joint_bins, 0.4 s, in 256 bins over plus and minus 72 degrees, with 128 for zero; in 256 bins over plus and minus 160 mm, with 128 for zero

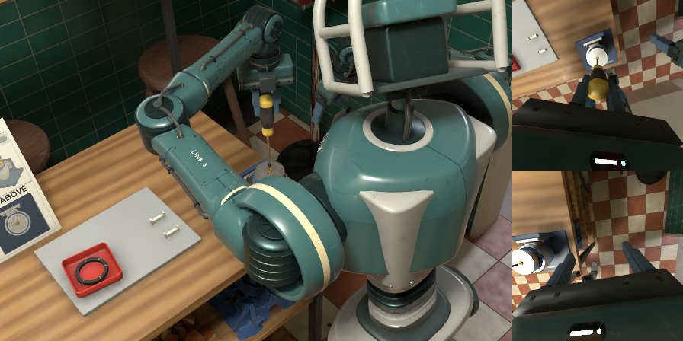R joints 38 61 -41 116 -119 88 38, 448 -300 190, 28 3 -96, 8 -100 -1, 86. L joints 94 -1 -83 78 92 -96 -133, 435 -90 316, 2 -1 -100, -55 -84 0, 29. Torso joints 484. Base. Camera -403 612 1172, 57 -45 -69, -66 -75 -5

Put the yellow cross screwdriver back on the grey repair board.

128 128 128 128 128 128 128 199 130 139 131 141 125 130 132 1 128 128 128 128
